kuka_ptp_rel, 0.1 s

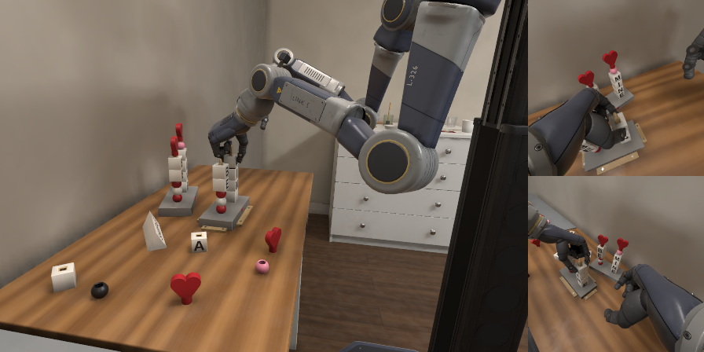R joints 52 28 -41 97 56 -90 -13, 472 -198 202, -17 37 -91, 91 42 0, 27, tips 15 18 124, 15 76 125, 6 43 74, -10 41 66, -22 39 60. L joints 4 17 -38 95 5 -65 45, 491 -38 140, 0 -41 -91, -100 -1 0, 14, tips 15 -26 124, 15 -65 126, 6 -44 69, -10 -41 61, -21 -40 55. Torso joints 666. Base. Camera 262 718 321, 18 -94 -28, -98 -19 2

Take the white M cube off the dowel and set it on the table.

R: GRIP(26.9)
L: PTP_REL {A1 -0.24, A2 0.73, A3 0.16, A4 0.88, A5 0.28, A6 -1.49, A7 0.26}
L: GRIP(0.0)
